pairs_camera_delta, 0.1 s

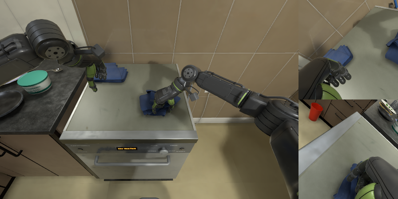R 62 56 643, -1 71 71, -99 7 -9, 35, tips 15 12 124, 15 81 125, 6 44 74, -10 40 66, -21 39 60. L -191 -66 505, 0 70 71, -17 70 -69, 57, tips 15 -11 125, 21 -83 125, 4 -83 125, -12 -83 122, -27 -85 109. Base. Head 0 46. Camera 529, 0 -69 -72

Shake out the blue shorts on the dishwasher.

R: position x=-1 y=+3 z=+4 grip=-1 thumb thumb_x=+0 thumb_y=+0 thumb_z=+0 index index_x=+0 index_y=+0 index_z=+0 middle middle_x=+0 middle_y=+0 middle_z=+0 ring ring_x=+0 ring_y=+0 ring_z=+0 little little_x=+0 little_y=+0 little_z=+0 | L: position x=+0 y=+0 z=+0 grip=+1 thumb thumb_x=+0 thumb_y=+0 thumb_z=+0 index index_x=+0 index_y=+0 index_z=+0 middle middle_x=+0 middle_y=+0 middle_z=+0 ring ring_x=+0 ring_y=+0 ring_z=+0
